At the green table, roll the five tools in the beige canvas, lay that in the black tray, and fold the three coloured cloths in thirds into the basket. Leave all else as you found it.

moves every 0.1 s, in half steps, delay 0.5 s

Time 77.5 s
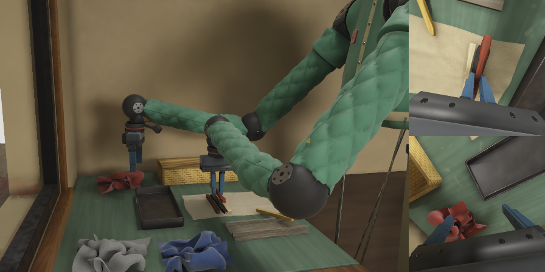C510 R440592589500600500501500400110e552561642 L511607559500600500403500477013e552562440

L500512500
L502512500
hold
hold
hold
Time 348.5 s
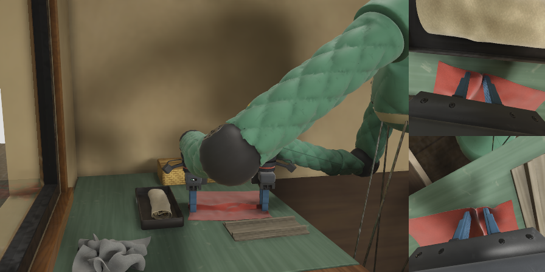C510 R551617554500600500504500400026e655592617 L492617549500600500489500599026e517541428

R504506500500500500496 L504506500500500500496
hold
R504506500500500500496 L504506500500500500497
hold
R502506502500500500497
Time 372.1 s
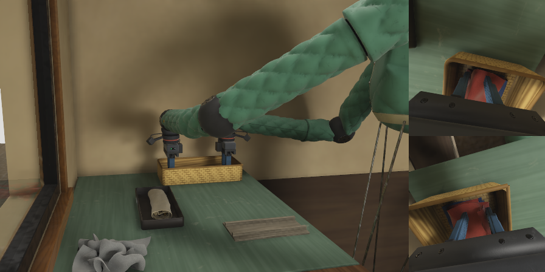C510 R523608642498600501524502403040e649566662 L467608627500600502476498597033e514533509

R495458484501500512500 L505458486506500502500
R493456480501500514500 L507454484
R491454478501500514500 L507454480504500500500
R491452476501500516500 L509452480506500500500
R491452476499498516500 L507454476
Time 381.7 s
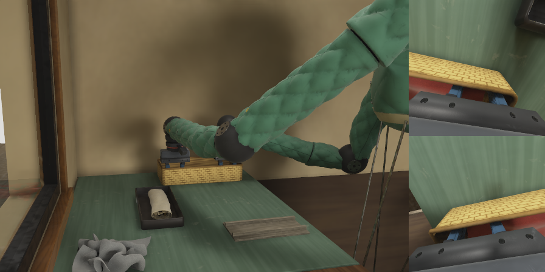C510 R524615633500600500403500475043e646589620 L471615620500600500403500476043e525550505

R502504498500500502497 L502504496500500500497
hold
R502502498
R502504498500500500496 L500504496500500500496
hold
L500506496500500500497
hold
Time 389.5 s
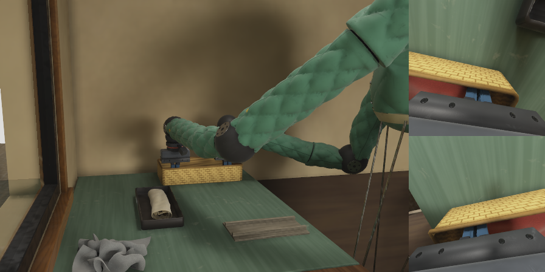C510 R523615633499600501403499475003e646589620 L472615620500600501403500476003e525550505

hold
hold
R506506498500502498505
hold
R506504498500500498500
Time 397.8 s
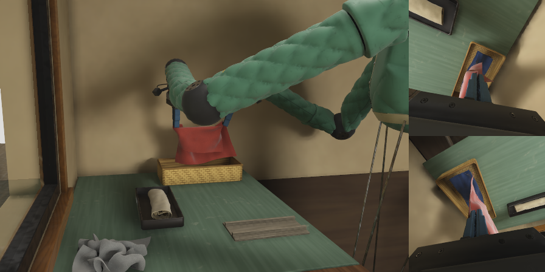C510 R521561636465594499507502400002e650564665 L473561624498600508460492591003e504523497

hold
R504486492496514502500 L502488490500484498500
R505476486490528502500 L503478484500470498500
R505474480486534503500 L505474480498462498500
R505476480486534503500 L505476480498464498500
R507478480484534503500 L505478478500464496500e500502500
R507482480486534503500e485520469 L505482478500464496500
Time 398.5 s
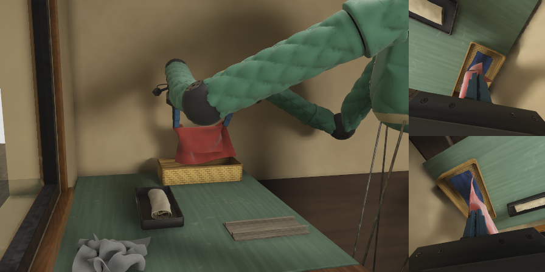C510 R521561636465594499506502400002e650564664 L473561624498600508459492591003e504523497

R507488478486534501500e487508485 L505486476500464498500
R507490476486532501500e490494504 L507490478500464498500
R507494474486532501500e493490512 L507494474500466498500
R507496474486532499500e492492508 L509498472500466496500
R509500470486532499500e492502492 L509500468500464498500
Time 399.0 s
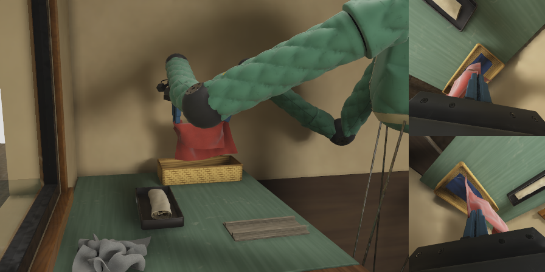C510 R522555631462593498476488404002e647571656 L474555619498600507432494573003e504525494

R509502468488532499500e493506488 L507502468502464498500
R510504463488534499500e494504492 L508504464502464498500
R510502463486532499500e493508488 L508504464500466496500e501508478
R510506463486530501500e495508488 L510506463500466498500e491494472
R508508464488530501500e496504494 L508508464500466498500e495498470
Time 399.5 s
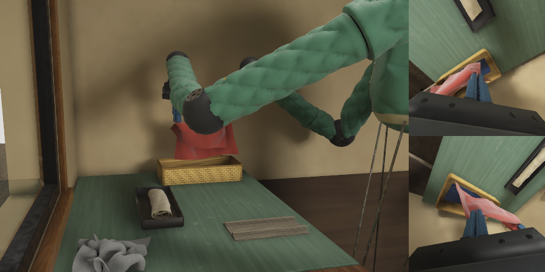C510 R524554625462593498449477417002e647570656 L475554613499600507412496548003e506530489

R508508464488530499500e493510484 L510508463502468498500
R508508466488528499500 L508510466500472496500
R508510466490524500500 L509510468500474498500
R511514469492522500500 L507512470500474498500
R509522472492522498500 L507522472500476498500
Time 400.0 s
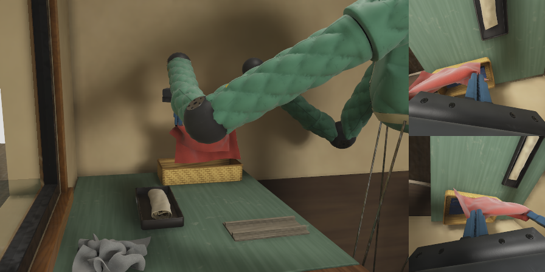C510 R526556617462593498428469438002e647572654 L477556604498600507402497517003e506532480

R509532476492522494500 L507532474500478498500
R507546476492518492500 L505546476498480498500
R507556478492516492500 L505554478496482498500
R507556478494512492500 L505554478496486498500
R507552476496510492500 L507554476496490500500
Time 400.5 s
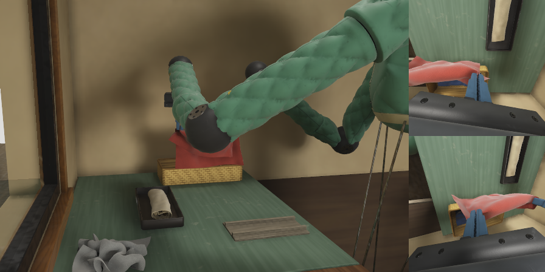C510 R528560609462593498416465460002e648578645 L479560596499600506400499492003e509538474

R509546472498506492500 L509546470496494500500
R509538468498502494500e501508484 L511540467
R510534461498498494500 L508534464498500498500
R510534461498498494500 L510532461496500498500
R512534459498500494500 L510532460
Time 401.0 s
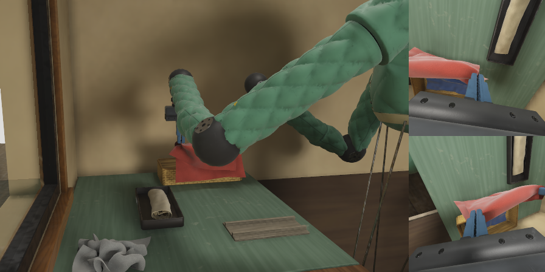C510 R530573603468595496409468475002e652584635 L480573591499600504403500477003e513545469

R512532459498500494500 L512532459498500500500
R512532459500500496500 L512534459
R512536457502500496500 L510536458
R512538457502500494500 L510536458
R510538458 L512538457
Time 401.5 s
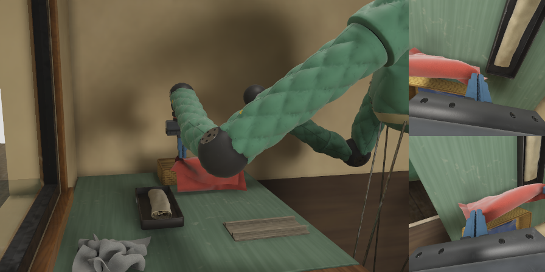C510 R532584594474596495407473476002e654586630 L482583582500600501403500475003e516549461

R510536458502500496500 L512538457
R512538457502500494500 L514538457
R514538455502500494500 L512536455
R512536459500500494500e495506480 L512534457
R512532459500500494500 L512534459
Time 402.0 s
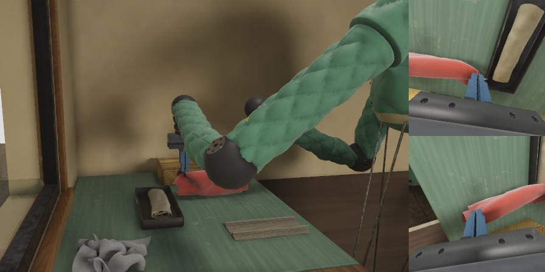C510 R535593584478598495405478476002e656589624 L485593571500600500403500476003e520552450

R512530461502500494500 L512532461
R512528461502500494500 L510528463
R510524463502500494500 L510524463
R510524463502500494500 L510524463
R511522467502500494500 L510522465
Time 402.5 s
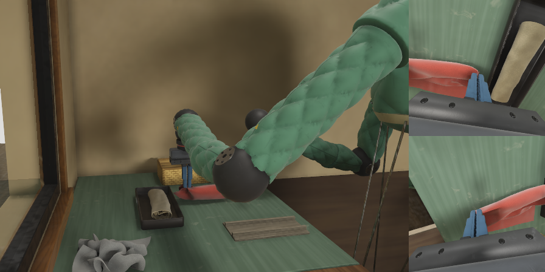C510 R537604573483599496404483476002e657592618 L488604560500600500403500476003e525555438

R511520467500500494500 L510520465
R511516469500500496500 L511518469
R509510482 L507510482
R504502494502500498500
hold
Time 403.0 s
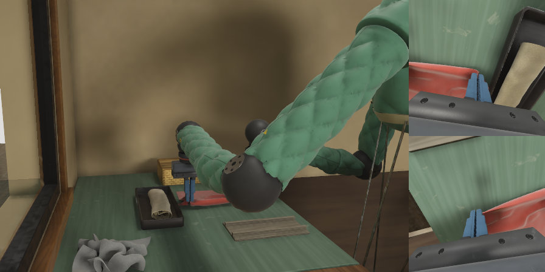C510 R539611563489599498404489476002e656594611 L490611550500600500403500476003e529556429

hold
hold
hold
R504496502
R504498504
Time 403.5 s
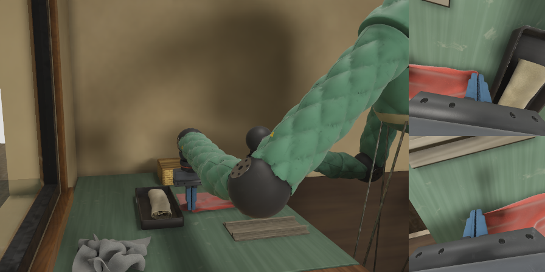C510 R541614557492600499403492476002e656594608 L491615545500600500403500476003e531556425

R504498504
hold
hold
hold
R502498500500500500516 L502498500500500500515
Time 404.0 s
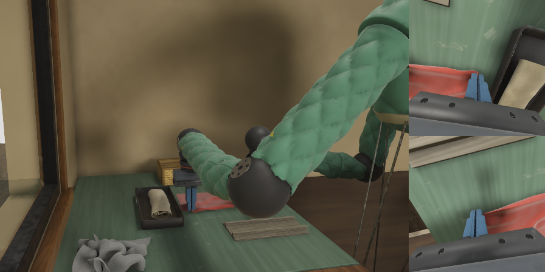C510 R541614558492600499403492476002e656594608 L491615545500600500403500476003e531556425

hold
hold
hold
hold
hold
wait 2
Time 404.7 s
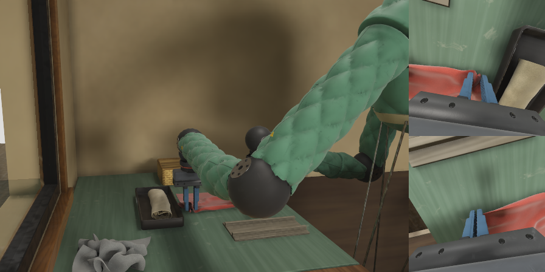C510 R541614558492600499403492476018e656594608 L491615545500600500403500476018e531556425

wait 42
R502496500500500500510 L502496502500500500510
L502494502
R502492500498500502513 L502490500500500500513
R502484500498498502500 L504484500500502500500
R504476500498496504500 L504474500498504502500
R502468500500494504500e487496515 L502466500498508502500
R502466500500492504503 L502464498500510500503
R502468500500490504500 L502466498500510500500
R504474500500488504500 L502474498500512500500
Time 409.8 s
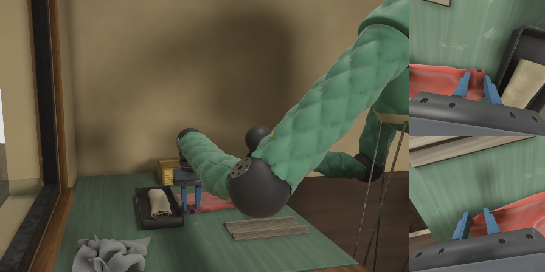C510 R541614558492600498403492476031e656594608 L491614545501600500403501476031e531555425

R504478500500484504500 L502478500500516500500
R504484502500480504504 L502482500500522500503e482482501
R504486502502476504500 L502482500500528500500
R504486502504470504500 L500484500500532500500
R504486502504466502500 L500486500500534500500
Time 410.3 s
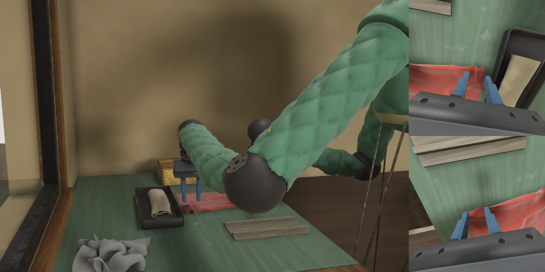C510 R541606557489599497406488469034e654593612 L491606544500600500401500483034e528552424

R504488502502468502503 L500488500500534500503
R504490502502474502500 L502492498500528500500
R504492502502478502500e483484529 L502492498500524500500
R504492502502480502500 L500492500500520500500
R504494502502480502500 L502492502500520500500
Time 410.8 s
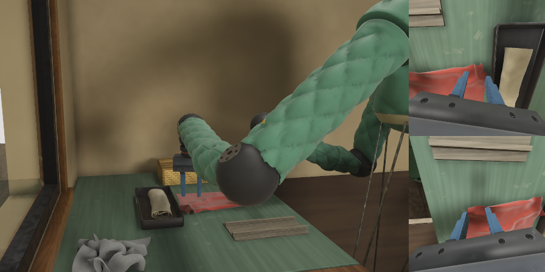C510 R542603557486599497415486449038e652591620 L491603544500600500400500507037e524547423

R504496502504480502500 L502494500500522500500
R504494502502480502503 L502494500500522502503
R504494502502480502500 L500494500500522502500
R504496502504476502500 L500494500500526500500
R504496502504468502500 L500494500500532500500
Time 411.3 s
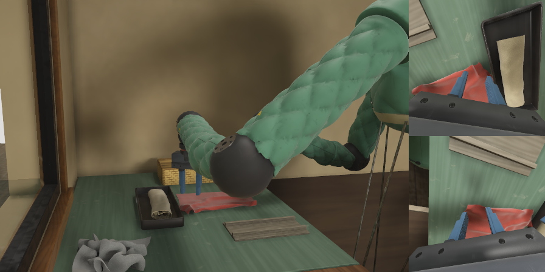C510 R542601558485599496429487431041e649587627 L491601544500600500405500530040e522544422

R504496504506462500500 L500496500500536500500
R506498502506462500500 L502498498500538500500
R506498502506464502500 L500498498500538500503
R508500502504462502503 L500498500500538500500
R506500504504462500500 L500500500500538500500
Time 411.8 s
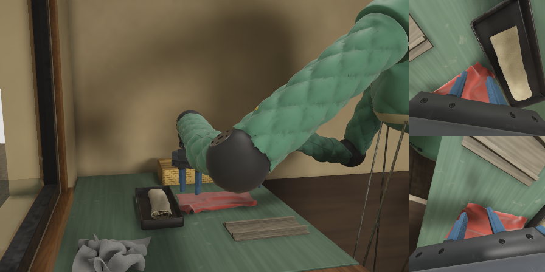C510 R543600558485599496445488417044e647584633 L490600544500600500414500550043e520541421

R506502504506460500500 L502502500500538500500
R504502502506464500500e473476531 L502502500500534500500
R504502502504470500500 L500500500500526500500
R504502502502478498500 L500502500500520500500
R504502502502480498500 L502502500500520502500
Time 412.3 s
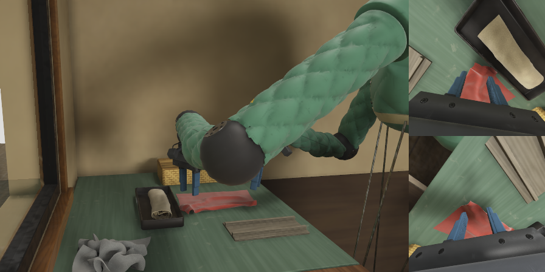C510 R544601558485599496476492403047e643578642 L490600543500600500435500576046e517537420

R504502502504480500500 L502502498500520502500
R504502502504480500500 L502502498500520500500
R504504502502480500500 L502502500500518500500
R504504502502478500500 L500502500500520500500
R504502502502484500500 L500502500500516500500
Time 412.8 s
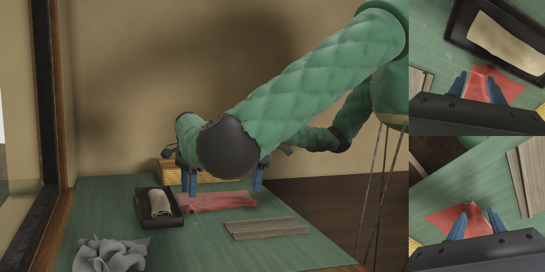C510 R544602559487599496503497400047e638574647 L489602543500600500457500590046e516535420

hold
R502498500500498500500
hold
hold
hold
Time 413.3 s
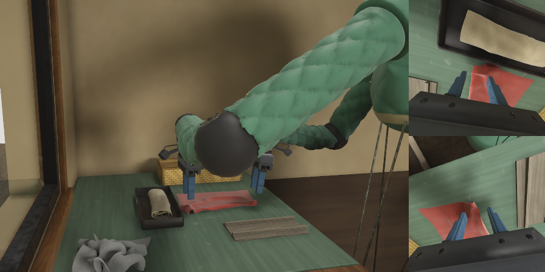C510 R545603559488599497522499402047e636571651 L489603543500600500474500597046e515534420

L502496502
L504496504
hold
L502498502
L502498502
hold
R502498506500500500495
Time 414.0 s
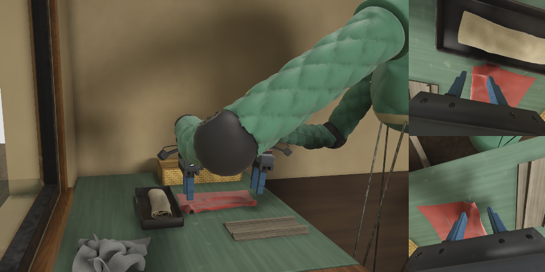C510 R545603559488599497524500403047e636571651 L489603543500600500476500597046e515534420

R497498526
R490500550
R485502563500500498500
R487504561
R487504561502500498500
R487504559502500498496
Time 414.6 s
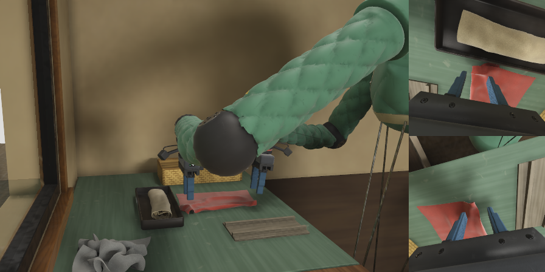C510 R544603560488599497524500403047e637570652 L489604543500600500476500597046e515534420

R485510559
R485516563502500498496
R485522565502500498500
R485526561500500496496
R490528550
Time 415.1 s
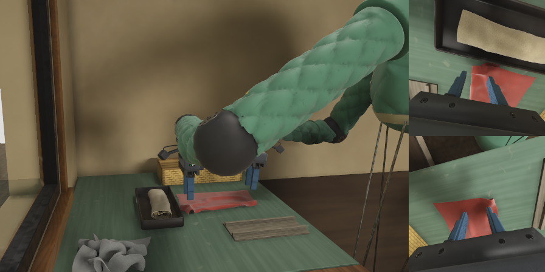C510 R540605575490599497524500403038e640565660 L489604543500600500476500597046e515534420

R494524534502500498496
R499520518
R500514504500500500496
R502512500
R502510500500500500496
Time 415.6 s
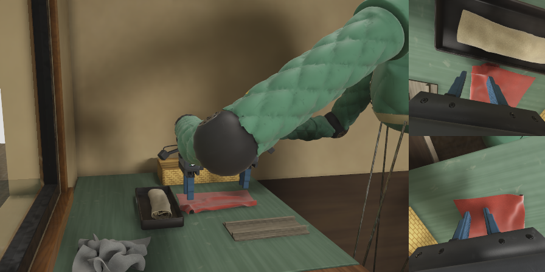C510 R536611591493600498524500403030e643561665 L489604543500600500476500597046e515534420

R502506500
hold
hold
R502496500500500502497
hold
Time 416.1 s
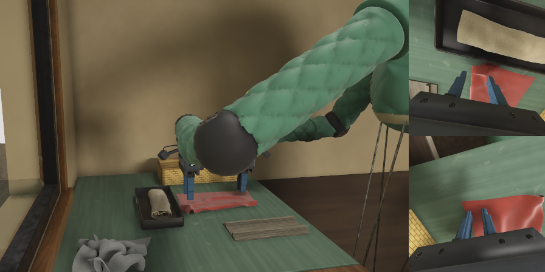C510 R535616594494600498524500403018e644562665 L489604543500600500476500597046e515534420

hold
R500500500
R500502500
hold
hold
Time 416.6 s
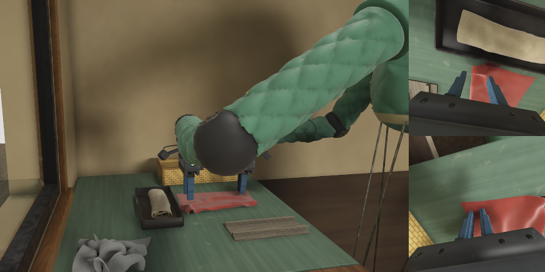C510 R535616594493600498524500403015e644562665 L489604543500600500476500597046e515534420

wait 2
R498500504500496500500
R494500508500494500500
R492498510500494502500
R494498510500494502500
R494500510500492500500
R493500512502492500500
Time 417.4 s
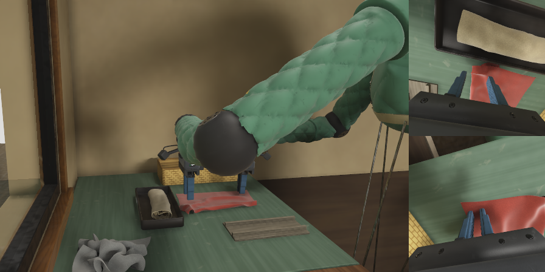C510 R535617594493600498524500403015e643562665 L489604543500600500476500597046e515534420

R493498512502494500500
R494498510500494500500
R492500510500494500500
R493500512500492502500
R493498512500492502500
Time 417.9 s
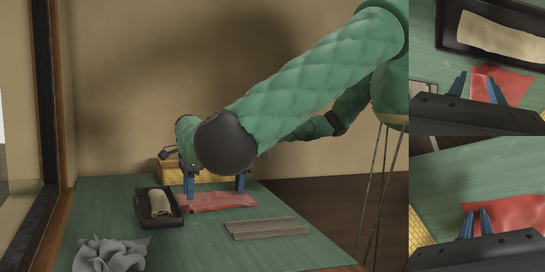C510 R533617597493600498531500405015e642560666 L489604543500600500476500597046e515534420

R493498512500494500500
R492498510502494500500
R492498510502494500500
R496498506500496502500
hold
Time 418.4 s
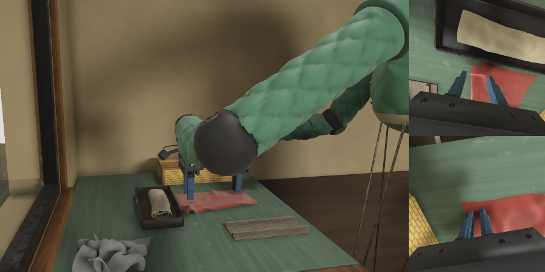C510 R530617599493600498536501407015e641558668 L489604543500600500476500597046e515534420

hold
hold
R502500500500498500500
hold
R500500502
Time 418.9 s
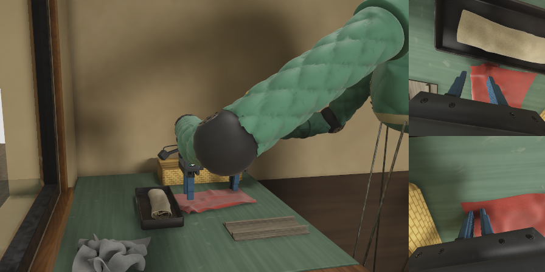C510 R528617602493600498540501409015e640557669 L489604543500600500476500597046e515534420

R500500506500500498500
R498500510
R499500512
R499500512
R498498510
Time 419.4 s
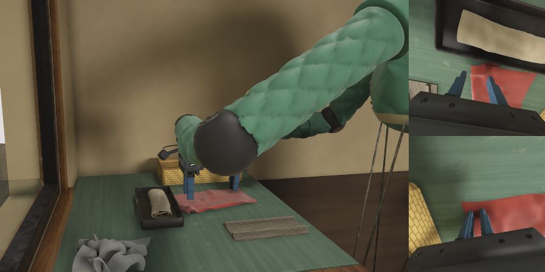C510 R528617602493600498541501409015e640557669 L489604543500600500476500597046e515534420

R498498508
hold
hold
hold
R502484500502500502500
